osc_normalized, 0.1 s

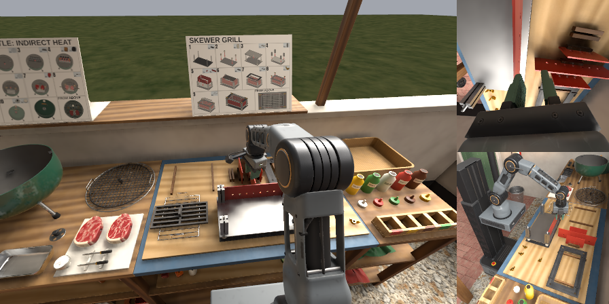R 538 11 178, 0 1 -100, 94 33 0, 30. Base. Camera 25 159 718, 77 -7 -63, -9 -100 0

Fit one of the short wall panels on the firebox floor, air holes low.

[0.090, 0.017, -0.010, 0.000, 0.001, 0.210, 0.35, 0.000, 0.000, 0.000]
